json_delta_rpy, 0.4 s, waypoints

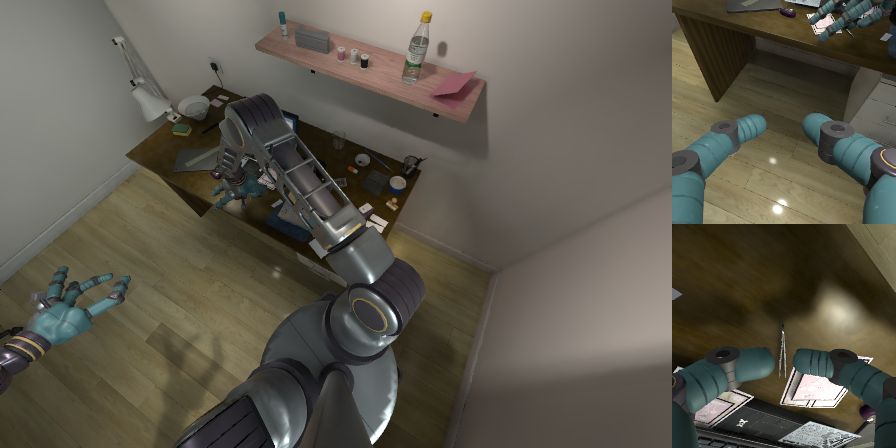R 857 -184 35, 25 -7 -97, 47 88 5, 17, tips 0 -24 208, 37 163 207, 0 21 210, -37 164 207. L 723 402 230, 53 -68 -51, -77 -64 5, 40, tips 0 35 232, 37 -164 207, 0 -32 234, -37 -164 207. Camera 24 -38 1116, 34 -31 -89, -66 -75 0

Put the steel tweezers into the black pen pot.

{"right": {"position": {"x": -0.3, "y": -0.7, "z": -22.5}, "rotation": {"roll": -0.4, "pitch": -0.1, "yaw": -0.7}, "grip": 0.07, "thumb": {"thumb_x": 0.0, "thumb_y": 1.5, "thumb_z": -0.4}, "index": {"index_x": 0.0, "index_y": 1.6, "index_z": -0.7}, "middle": {"middle_x": 0.0, "middle_y": -1.0, "middle_z": -0.1}, "ring": {"ring_x": 0.0, "ring_y": -0.1, "ring_z": -0.1}}, "left": {"position": {"x": 0.4, "y": 0.0, "z": -0.5}, "thumb": {"thumb_x": 0.0, "thumb_y": 0.1, "thumb_z": -0.1}, "index": {"index_x": 0.0, "index_y": 0.8, "index_z": 0.4}, "middle": {"middle_x": 0.0, "middle_y": -0.2, "middle_z": 0.0}, "ring": {"ring_x": 0.0, "ring_y": 0.8, "ring_z": 0.4}}}
